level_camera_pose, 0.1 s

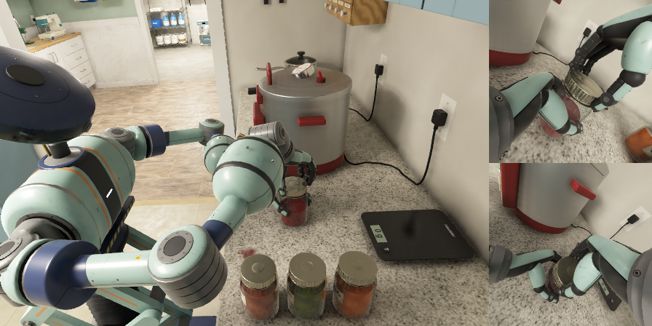R 90 493 668, 0 100 0, 73 0 68, 62, tips 14 9 124, 22 86 126, 4 87 125, -13 83 122. L 100 560 657, 55 41 -73, -80 0 -60, 63, tips 16 -9 124, 21 -86 125, 5 -88 125, -12 -90 121. Camera 1513, -4 53 85, 100 8 0
R523623417500600500573500568062t500500500i500500500m500500500r500500500 L525640414555541427420500440063t500500500i500500500m500500500r500500500

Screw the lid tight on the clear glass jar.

R523623417500600500589500545047t504540491i499476496m500487498r500498500 L525641414555541427420500440048t500460491i499524497m500515497r501507500
